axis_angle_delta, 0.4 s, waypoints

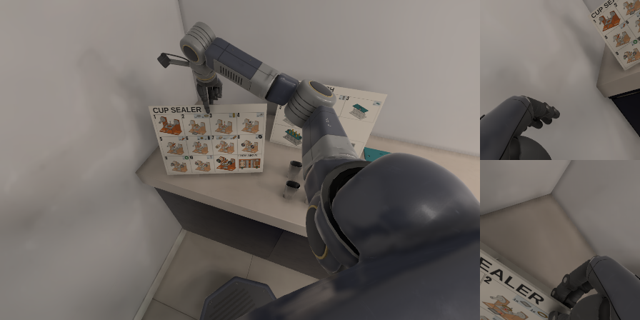R 626 -243 415, -18 12 -98, 83 -51 -22, 0, tips 14 40 124, 24 52 125, 5 53 125, -10 43 56, -22 42 50. L 322 352 383, 32 -12 -94, -88 32 -34, 96, tips 15 12 123, 21 -106 124, 4 -106 125, -13 -107 122, -28 -104 102. Base. Head -33 50. Camera 98 -42 797, 54 -35 -77, -54 -84 0

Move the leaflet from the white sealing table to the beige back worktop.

right position: 2.7 -1.1 -1.1; rotation: -0.46 -0.87 0.18 0.2; gripper: 0.0; thumb: 0.6 2.6 -1.2; index: -0.3 -1.2 -0.5; middle: 0.0 -1.4 -0.8; ring: 0.0 0.0 0.0; little: 0.0 0.0 0.0
left position: 0.0 0.0 0.0
base: 0.0 0.0 0.0
